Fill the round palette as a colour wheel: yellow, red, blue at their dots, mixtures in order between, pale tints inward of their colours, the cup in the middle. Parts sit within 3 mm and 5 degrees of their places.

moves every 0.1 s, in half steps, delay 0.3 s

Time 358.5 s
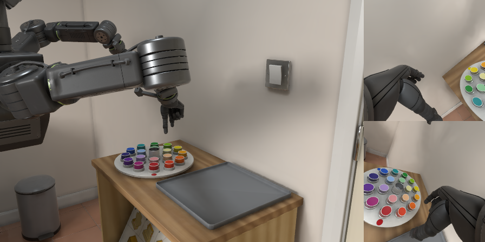C516 R489579503500600500525500597041t512502605i512576605m505537562r492534555l482533550e490519407 L451548576500600500418500443081t513510603i518411604m503410605r489410602l476412586e357505579

done
